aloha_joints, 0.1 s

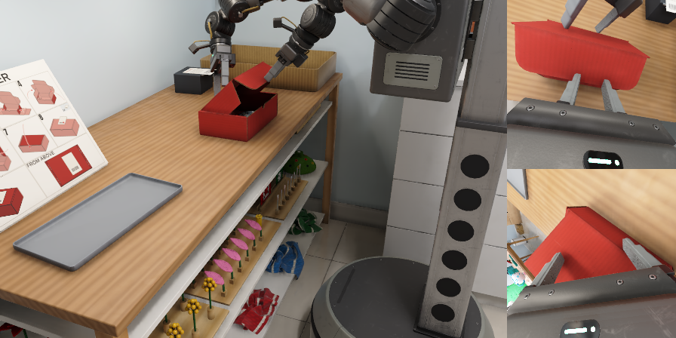R joints 97 0 -124 50 -40 56 -59, 619 14 873, -27 51 -82, 58 -59 -56, 109. L joints 121 -20 -117 118 -74 -17 50, 466 -27 924, 64 3 -77, 5 -100 0, 40. Torso joints 661. Base. Camera -91 1227 1283, 40 -80 -44, -90 -44 -1
[2.107, -0.358, -2.039, 2.067, -1.291, -0.300, 0.881, 0.37, 1.688, -0.004, -2.170, 0.871, -0.691, 0.983, -1.037, 0.99, 0.661, 0.000, 0.000, 0.000]

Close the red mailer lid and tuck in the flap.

[2.038, -0.355, -2.093, 2.020, -1.268, -0.348, 0.838, 0.37, 1.697, -0.023, -2.195, 0.878, -0.694, 0.979, -1.052, 0.98, 0.661, 0.000, 0.000, 0.000]
